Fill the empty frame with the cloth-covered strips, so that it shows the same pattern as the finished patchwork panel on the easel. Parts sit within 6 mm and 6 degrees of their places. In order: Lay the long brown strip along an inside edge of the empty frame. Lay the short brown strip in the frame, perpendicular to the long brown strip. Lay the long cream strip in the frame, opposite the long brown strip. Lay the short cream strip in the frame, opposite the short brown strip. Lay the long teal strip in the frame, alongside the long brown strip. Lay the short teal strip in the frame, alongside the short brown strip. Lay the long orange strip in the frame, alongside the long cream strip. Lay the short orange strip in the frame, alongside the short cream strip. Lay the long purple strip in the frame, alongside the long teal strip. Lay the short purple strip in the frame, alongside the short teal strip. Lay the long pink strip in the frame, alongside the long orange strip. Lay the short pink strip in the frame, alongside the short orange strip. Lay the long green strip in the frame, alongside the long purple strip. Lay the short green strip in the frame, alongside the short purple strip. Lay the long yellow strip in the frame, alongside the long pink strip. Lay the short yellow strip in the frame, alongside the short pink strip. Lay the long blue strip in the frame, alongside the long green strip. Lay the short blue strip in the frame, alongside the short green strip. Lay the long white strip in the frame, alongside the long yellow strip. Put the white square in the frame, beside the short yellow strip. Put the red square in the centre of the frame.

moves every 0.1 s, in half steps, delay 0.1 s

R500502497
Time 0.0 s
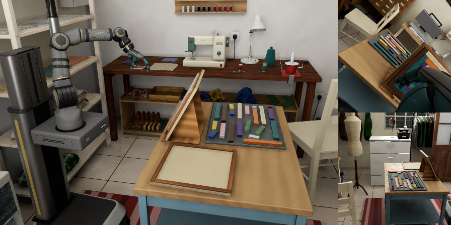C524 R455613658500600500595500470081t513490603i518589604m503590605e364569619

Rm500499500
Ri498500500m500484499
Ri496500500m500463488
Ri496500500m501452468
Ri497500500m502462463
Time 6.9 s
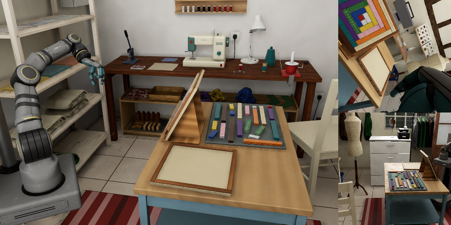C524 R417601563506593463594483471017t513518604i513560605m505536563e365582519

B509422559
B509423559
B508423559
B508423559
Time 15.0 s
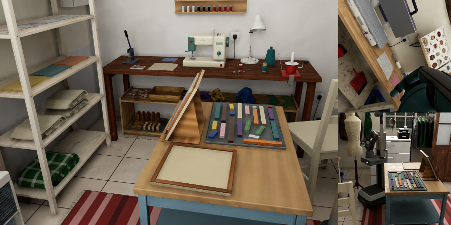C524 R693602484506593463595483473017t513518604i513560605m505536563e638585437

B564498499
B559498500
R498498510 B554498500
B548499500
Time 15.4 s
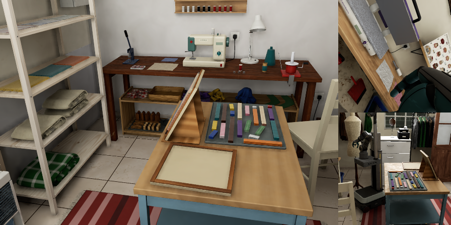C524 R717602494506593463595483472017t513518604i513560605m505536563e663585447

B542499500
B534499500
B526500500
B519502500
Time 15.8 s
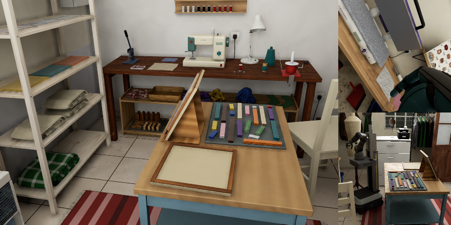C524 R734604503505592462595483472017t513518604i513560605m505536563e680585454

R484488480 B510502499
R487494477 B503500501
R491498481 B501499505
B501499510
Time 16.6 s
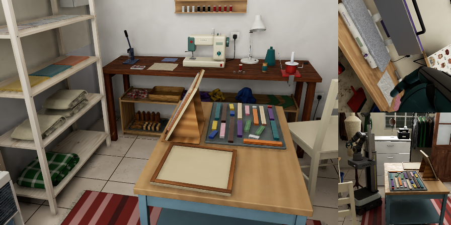C524 R732602505508593463596483477017t513518604i513560605m505536563e681581450

B506500540
B506500545
B507500550
B508500554
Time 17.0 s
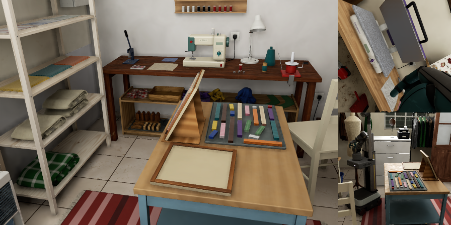C524 R720601508513593465598483491017t513518604i513560605m505536563e678583452

B509498558
B511497562
B512496566
B512496570
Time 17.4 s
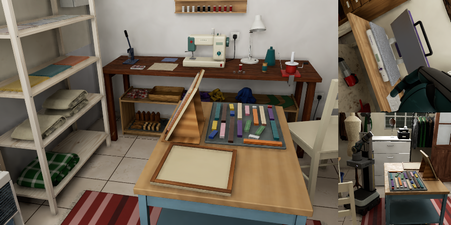C524 R707603515518593467598483507017t513518604i513560605m505536563e675585455

B513496573
R494498508 B514496576
R495498510 B514497579
R495496510 B514498582
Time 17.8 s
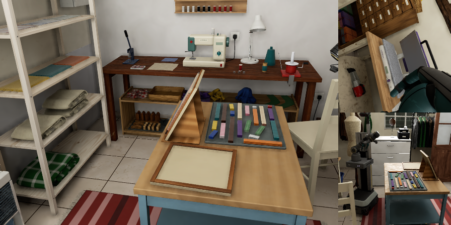C524 R685603518526593472594483531017t513518604i513560605m505536563e669585451

B514498584
B514497586
B515497587
R494498505 B515498587
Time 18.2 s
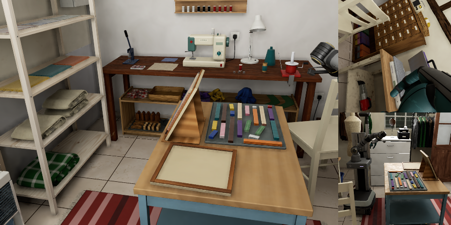C524 R665602516531593479584483551017t513518604i513560605m505536563e664585448

B515498588
B515498588
B515497588
B515497587
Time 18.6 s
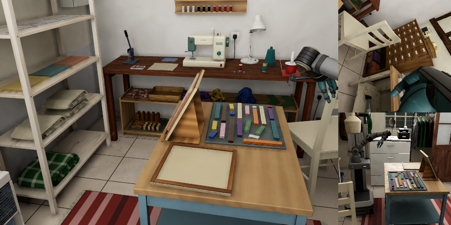C524 R643602508536593488568483571017t513518604i513560605m505536563e660585442

B515498586
B515498584
B514498583
B514497581
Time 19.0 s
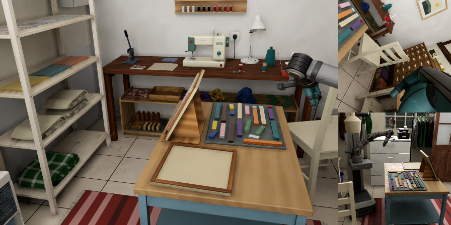C524 R622602493538593498546483587017t513518604i513560605m505536563e657585434

B513498578
B513498574
B512498571
B512498568
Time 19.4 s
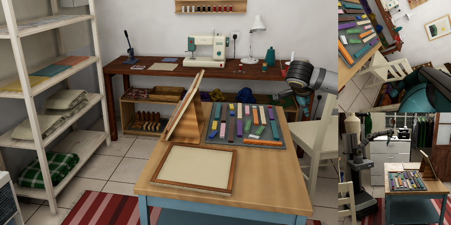C524 R610602479537593506528483595017t513518604i513560605m505536563e656585429

B511499564
B510498560
B510497556
B509498551
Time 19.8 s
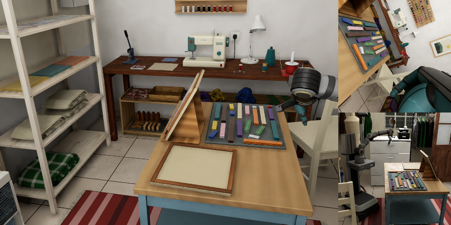C524 R601602463535593513508483598017t513518604i513560605m505536563e657584424

B508499546
R494504503 B507500542
B507499537
B506499530
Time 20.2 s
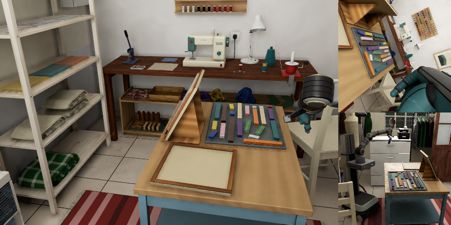C524 R598602452534593518497482598017t513518604i513560605m505536563e658584421

B504499524
B502499519
B501499513
B501499507
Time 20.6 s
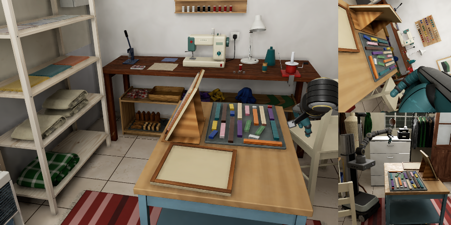C524 R596602447532593520490483598017t513518604i513560605m505536563e658584420

hold
hold
hold
R496502504 B500500501
B503496507
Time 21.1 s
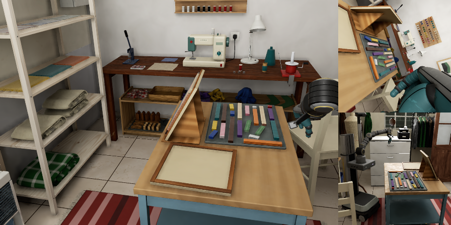C524 R596602446532593520489483598017t513518604i513560605m505536563e658584419

B510489518
R497500506 B518480532
B525472546
B531466558
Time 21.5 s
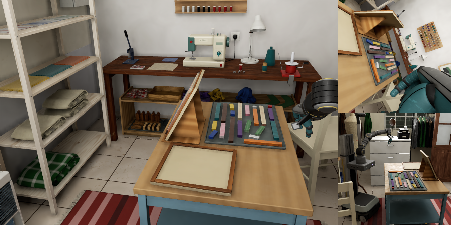C524 R596602447531593522483483597017t513518604i513560605m505536563e660584423

B536461566
B540458572
B542457576
B542457576
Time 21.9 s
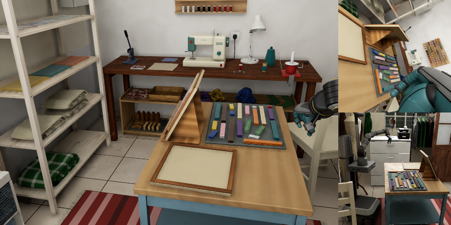C524 R597602448526593528464483592017t513518604i513560605m505536563e664584436

B540458572
B536462565
B531467557
B524473546
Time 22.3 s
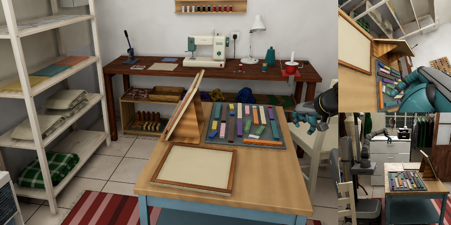C524 R596602450520593532446483582017t513518604i513560605m505536563e664584452

B517481532
B509490517
hold
hold
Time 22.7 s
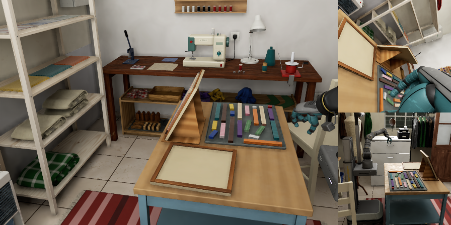C524 R596602450517593534439483578017t513518604i513560605m505536563e664584459

hold
hold
R494506514499498501500
R492512527499496501500
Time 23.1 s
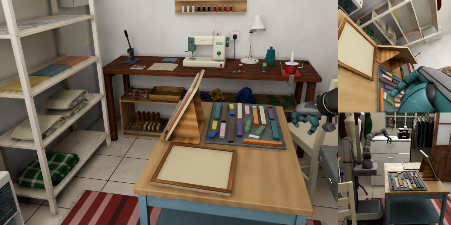C524 R596602450517593534439483578017t513518604i513560605m505536563e664584459

R488520549494492503500
R483528570493490504500
R478536594491486505500
R473546612490482507500
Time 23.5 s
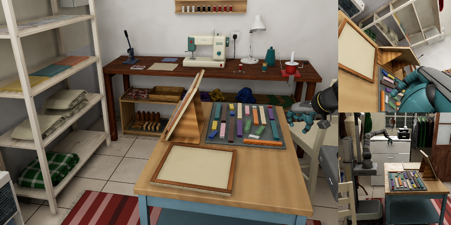C524 R595605458514594532436484576017t513518604i513560605m505536563e669579462

R470552623490480507500e565432603
R467558629488480505500e557440608
R465564630488478505500e551452602
R467568632487478504500e549464591
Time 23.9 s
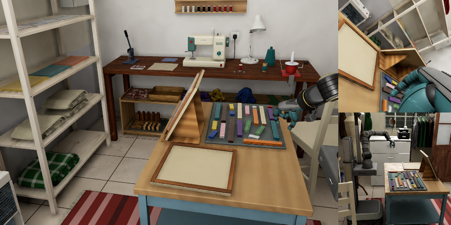C524 R591613478507596527429486569017t513518604i513560605m505536563e676570475

R470566632487480504500e550476571
R468564633487480504500
R468562633487480504500
R471560633487480504500
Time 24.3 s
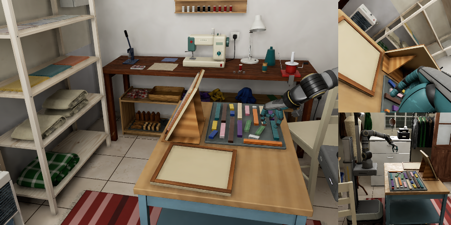C524 R588623499502598520422489561017t513518604i513560605m505536563e679564491

R472558635487480504500
R471556636488480505500
R469556638488480505500
R469556638488480505500
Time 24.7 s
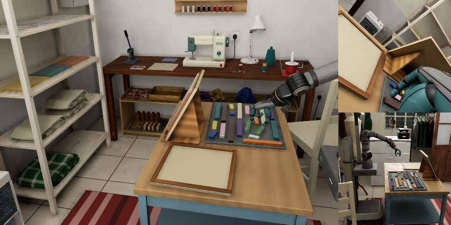C524 R584632520498599512415492553017t513518604i513560605m505536563e678563496

R468556636487480504500
R468554636487480504500
R469552638488480505500
R469552640488482505500
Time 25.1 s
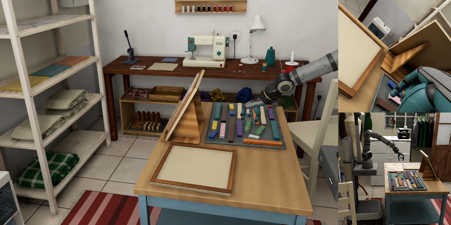C524 R580641544496600502409495541017t513518604i513560605m505536563e667563511

R472552643490482504500
R471554642490482504500
R472556638489480502500
R472556632487480504500
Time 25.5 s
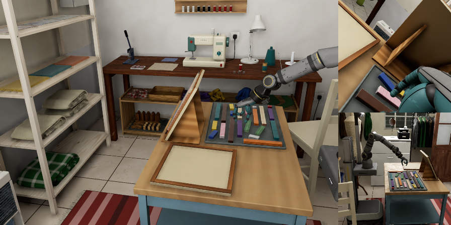C524 R577649563495600496406496534017t513518604i513560605m505536563e659567522

R476552621487482504500
R478548605489484502500
R481540580493488501500
R487534556494492500500
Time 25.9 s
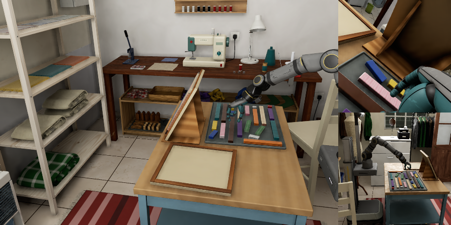C524 R573657582495599489403498524017t513518604i513560605m505536563e652577539

R492522532
hold
R495506507
hold
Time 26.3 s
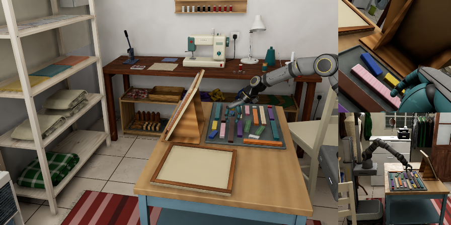C524 R573661587495599487402498522017t513518604i513560605m505536563e650583545

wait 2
R494502503
R491502503
hold
R491502503
hold
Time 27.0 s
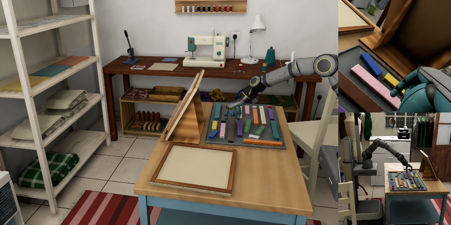C524 R572661587495599487402498522017t513518604i513560605m505536563e649583545

hold
hold
R496518501499500501500
R496534498
R497548500
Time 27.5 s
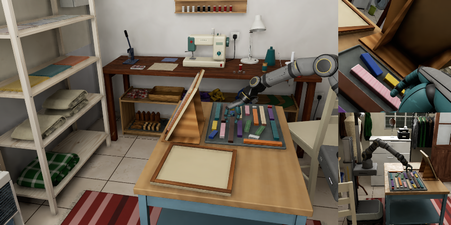C524 R572663586495599487402498522017t513518604i513560605m505536563e649584546

R496550501
R494542503
R494532503
hold
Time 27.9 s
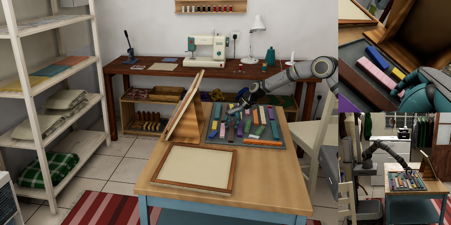C524 R572669586495599487402498521017t513518604i513560605m505536563e649587548

hold
hold
Rt500503500i500499500
Rt500505500i500497500
hold
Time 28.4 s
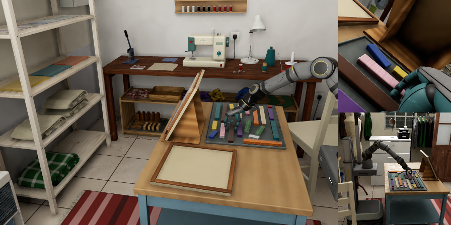C524 R572670586494599487402497522016t513519604i513560605m505536563e648587548

Rt500504500i500497500
Rt500504500i500497500
Ri500496500
Rt500499500i499500500
Rt500505499i500495499m500500499
Rt501510497i501490497m500500497
Rt501513496i502488496
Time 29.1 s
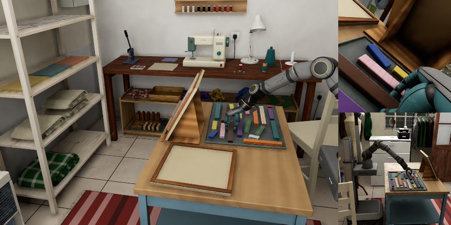C524 R572670586494599487402497521011t513523604i513557605m505536563e648587548

Rm500500497
R496490504t501513497i502488497m500500497
R496474501
R498454486500500503500m500500497
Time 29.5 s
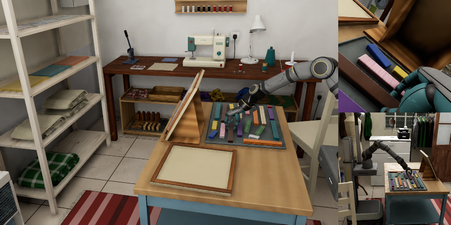C524 R572670586495599487402497522009t513525604i513555605m505536559e649587548

R500440465501500504500
R505442429501500507500
R510454396501500510500t501512496m500500498
R512472372502500511500
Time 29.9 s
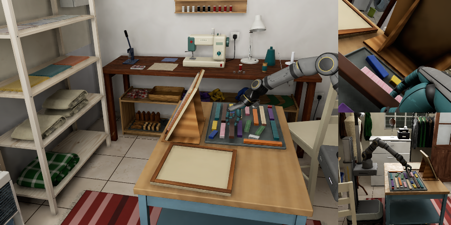C524 R572661581492599487402495522009t513525604i513556605m506537556e652581543

R508486362502502511500
R494494358501502510500i502487496m500501498
R474498360501502510500
R445498371501502510500
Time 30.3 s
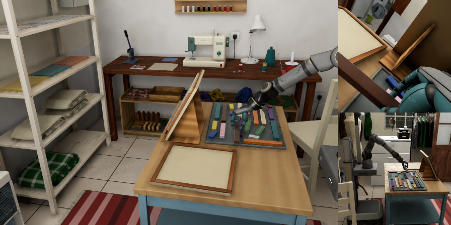C524 R573657556484598489403487522009t513525604i513556605m506537554e660571534

R421498382501500510500
R396498397501500510500
R379494413500500511500e466530531
R365494428501502513500
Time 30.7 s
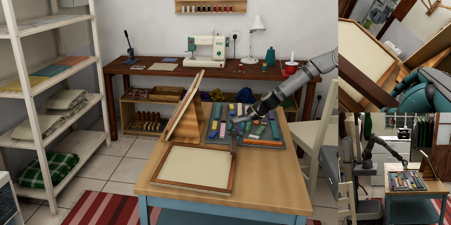C524 R564658539480597491404482522009t513525604i514555605m506538553e657573535

R358494441501502513500
R352494449501504513500
R349494457501504513500e428552493
R347496462501504513500e427558486
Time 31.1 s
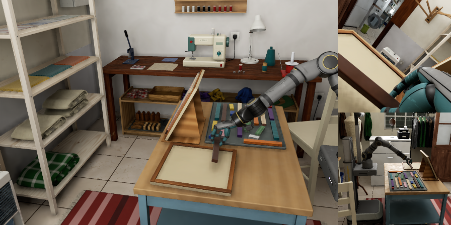C524 R544658528474596492405476522009t513525604i514555605m506538553e643582538

R344498464502502514500e426566476
R344502464502502514500e425572463
R346506466502502514500e427582453
R357512469502502514500
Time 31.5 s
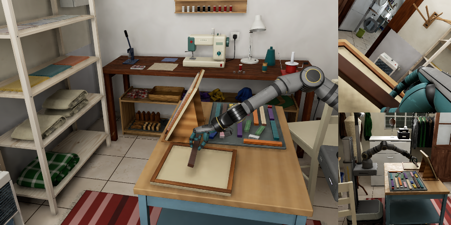C524 R520659520468595494407470523009t513525604i514555605m506538553e628597535

R374520475502502514500
R403526486
R428526493503502509500
R452518501501502507500
